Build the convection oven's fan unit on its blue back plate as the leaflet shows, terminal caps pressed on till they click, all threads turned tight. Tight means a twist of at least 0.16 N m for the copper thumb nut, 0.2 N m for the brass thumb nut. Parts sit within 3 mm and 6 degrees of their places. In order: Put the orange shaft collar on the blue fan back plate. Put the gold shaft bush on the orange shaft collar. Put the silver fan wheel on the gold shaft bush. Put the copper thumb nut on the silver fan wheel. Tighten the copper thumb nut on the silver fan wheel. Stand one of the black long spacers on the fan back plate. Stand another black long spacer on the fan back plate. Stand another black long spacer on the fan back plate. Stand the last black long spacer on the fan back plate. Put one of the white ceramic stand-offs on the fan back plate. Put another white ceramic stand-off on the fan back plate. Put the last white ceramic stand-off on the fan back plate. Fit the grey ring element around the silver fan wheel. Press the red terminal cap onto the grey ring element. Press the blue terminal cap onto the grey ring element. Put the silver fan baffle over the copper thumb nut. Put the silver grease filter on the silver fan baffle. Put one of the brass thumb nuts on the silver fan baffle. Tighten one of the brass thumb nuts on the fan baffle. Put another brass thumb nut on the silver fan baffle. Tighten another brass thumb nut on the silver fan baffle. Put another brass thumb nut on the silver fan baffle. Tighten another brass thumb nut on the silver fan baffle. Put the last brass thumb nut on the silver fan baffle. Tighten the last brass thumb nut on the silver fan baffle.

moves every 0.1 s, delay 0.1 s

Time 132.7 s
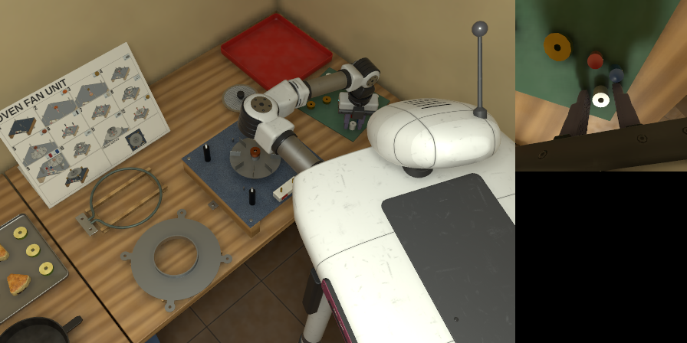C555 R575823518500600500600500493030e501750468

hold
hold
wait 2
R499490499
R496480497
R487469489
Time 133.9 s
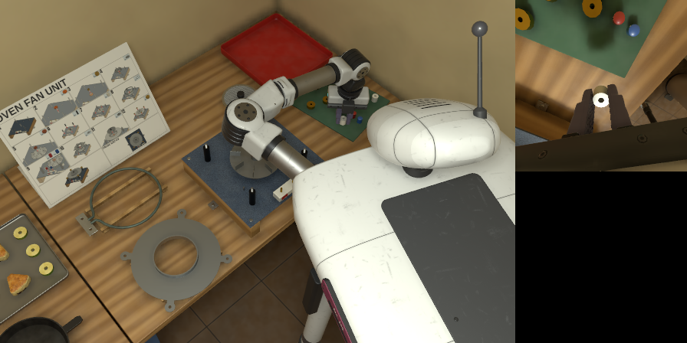C555 R562805508500600500600500494019e490740454

R458472468499499500500e475492448
R458474467499498500500e478496447
R457475467
R457477466500498500500
R456479465
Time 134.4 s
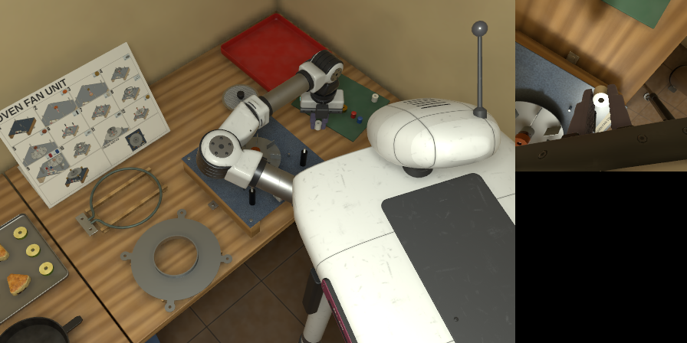C555 R543792494500600500600500496019e478736426

R455481465499498500500
R454483465
R454486464499499501500
R454491463500499501500e505502440
R453496463500498500500e511498439
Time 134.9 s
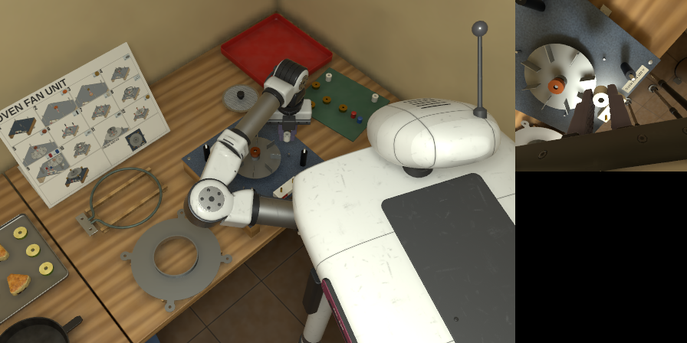C555 R518781474500600500600500499019e474737396

R454504464
R456513466499498500500
R463529471
R472541478
R484543487500500501500
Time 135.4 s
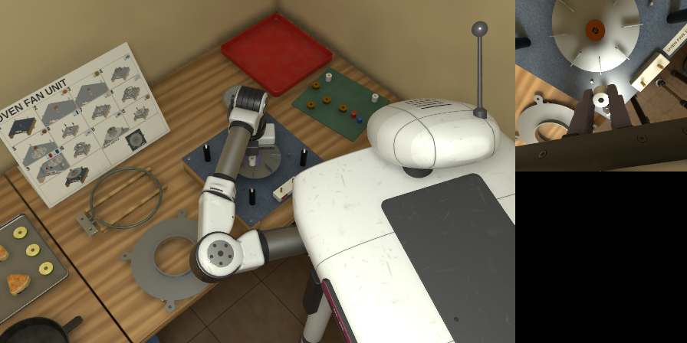C555 R496786456501600500600499502019e479743368

R493538495
R498528499
R500518500
R500508500
hold
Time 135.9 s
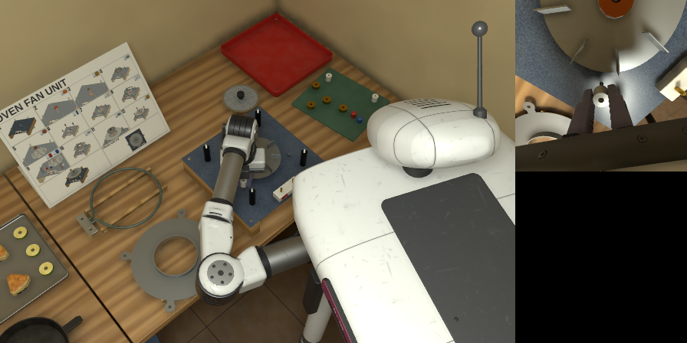C555 R492803453500600500600500502019e480753363

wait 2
R500501501
R500503501
R500504501
R500505500
R500505500
